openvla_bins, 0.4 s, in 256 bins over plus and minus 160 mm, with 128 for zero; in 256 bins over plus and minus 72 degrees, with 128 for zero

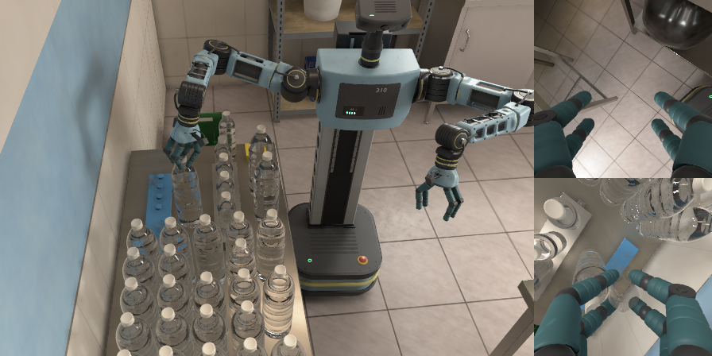R -257 -50 1445, -23 81 54, -68 26 -68, 9, tips 19 -12 130, 19 14 130, -19 14 130, -19 -13 129. L 494 91 1413, -7 93 37, -67 -32 67, 71, tips 19 43 131, 19 -44 131, -19 -44 131, -19 44 131. Base. Camera 1371, 1 -69 -72

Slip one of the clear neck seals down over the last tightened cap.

185 158 163 144 138 116 0 128 128 128 128 128 128 128 128 128 128 128 128 128 128 128 128 128 128 160 128 128 128 128 128 128 128 128 128 128 128 128 128 128 128
